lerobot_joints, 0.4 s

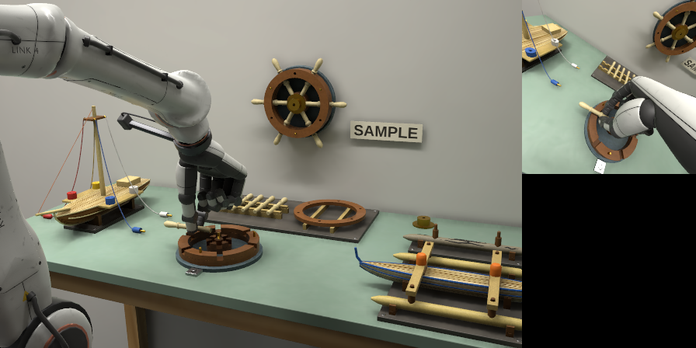R joints 3 -15 126 -1 42 -17, 519 26 58, -6 11 -99, 100 -3 -7, 0, tips 32 60 175, 32 87 178, 8 51 103, -13 47 96, -28 48 88. Torso joints 253. Base. Camera -350 -477 436, 89 38 -27, 38 -92 -3
{"j1.pos": 3.5, "j2.pos": -15.2, "j3.pos": 126.4, "j4.pos": -0.6, "j5.pos": 41.9, "j6.pos": -17.0, "grip.pos": 0, "thumb_x.pos": 31.5, "thumb_y.pos": 60.2, "thumb_z.pos": 175.0, "index_x.pos": 31.9, "index_y.pos": 86.6, "index_z.pos": 178.2, "middle_x.pos": 7.8, "middle_y.pos": 50.6, "middle_z.pos": 102.5, "ring_x.pos": -12.9, "ring_y.pos": 46.5, "ring_z.pos": 96.4, "little_x.pos": -27.6, "little_y.pos": 47.6, "little_z.pos": 87.8, "t1.pos": 253.2, "forward.pos": 0.0, "left.pos": 0.0, "turn_left.pos": 0.0}

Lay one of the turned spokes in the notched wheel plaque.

{"j1.pos": 3.3, "j2.pos": -15.0, "j3.pos": 126.3, "j4.pos": -0.8, "j5.pos": 41.8, "j6.pos": -16.6, "grip.pos": 0, "thumb_x.pos": 32.5, "thumb_y.pos": 66.2, "thumb_z.pos": 173.7, "index_x.pos": 30.7, "index_y.pos": 81.4, "index_z.pos": 176.5, "middle_x.pos": 7.8, "middle_y.pos": 50.6, "middle_z.pos": 102.5, "ring_x.pos": -13.5, "ring_y.pos": 46.3, "ring_z.pos": 95.6, "little_x.pos": -26.6, "little_y.pos": 48.5, "little_z.pos": 87.7, "t1.pos": 253.2, "forward.pos": 0.0, "left.pos": 0.0, "turn_left.pos": 0.0}
